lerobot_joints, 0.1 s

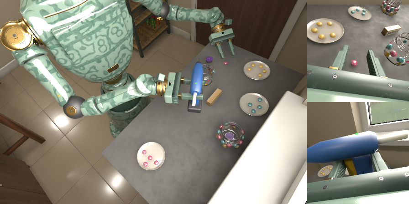R joints 52 3 -69 85 -20 -32 -103, 564 175 1036, 73 68 0, 68 -73 1, 50. L joints -12 30 37 92 109 -68 132, 412 504 861, 82 -33 -46, -36 -93 1, 44. Torso joints 342. Base. Camera 845 -118 1625, -50 19 -84, 57 80 -16
{"right_j1.pos": 51.9, "right_j2.pos": 2.7, "right_j3.pos": -68.6, "right_j4.pos": 85.2, "right_j5.pos": -20.4, "right_j6.pos": -32.3, "right_j7.pos": -102.9, "right_grip.pos": 46, "left_j1.pos": -12.4, "left_j2.pos": 30.1, "left_j3.pos": 36.7, "left_j4.pos": 92.0, "left_j5.pos": 108.8, "left_j6.pos": -68.4, "left_j7.pos": 132.3, "left_grip.pos": 40, "t1.pos": 342.1, "forward.pos": 0.0, "left.pos": 0.0, "turn_left.pos": 0.0}

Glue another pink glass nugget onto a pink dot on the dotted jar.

{"right_j1.pos": 51.9, "right_j2.pos": 2.7, "right_j3.pos": -68.5, "right_j4.pos": 85.2, "right_j5.pos": -20.3, "right_j6.pos": -32.4, "right_j7.pos": -102.9, "right_grip.pos": 44, "left_j1.pos": -12.4, "left_j2.pos": 31.0, "left_j3.pos": 36.4, "left_j4.pos": 91.7, "left_j5.pos": 109.3, "left_j6.pos": -69.1, "left_j7.pos": 132.3, "left_grip.pos": 40, "t1.pos": 342.2, "forward.pos": 0.1, "left.pos": -0.1, "turn_left.pos": 0.0}
